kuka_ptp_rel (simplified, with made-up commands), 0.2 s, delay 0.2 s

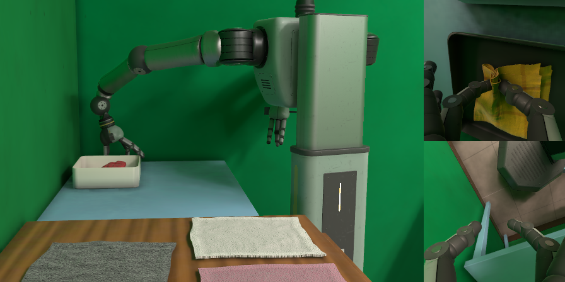R joints 102 19 -111 133 -70 -3 57, 334 -65 114, 0 0 -100, -81 59 0, 37, tips 0 -28 145, 23 103 129, 0 27 146, -23 103 129. L joints 85 46 -120 39 -70 41 -17, 558 503 28, -8 -31 -95, 23 92 -32, 4, tips 0 14 144, 23 -85 142, 0 -7 144, -23 -85 142. Torso joints 718. Base. Camera -1478 913 425, 92 -36 -15, -36 -93 0

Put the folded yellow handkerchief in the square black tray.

R: PTP_REL {A1 -0.01, A2 -0.08, A3 0.01, A4 -0.10, A5 -0.01, A6 0.06, A7 -0.02}
R: GRIP(37.4)
L: PTP_REL {A1 0.01, A2 0.07, A3 0.02, A4 0.05, A5 -0.03, A6 -0.01, A7 -0.04}
L: GRIP(42.4)
L: SET_thumb({thumb_x 0.0, thumb_y 2.8, thumb_z 0.2})
L: SET_ring({ring_x 0.0, ring_y -2.6, ring_z -3.2})
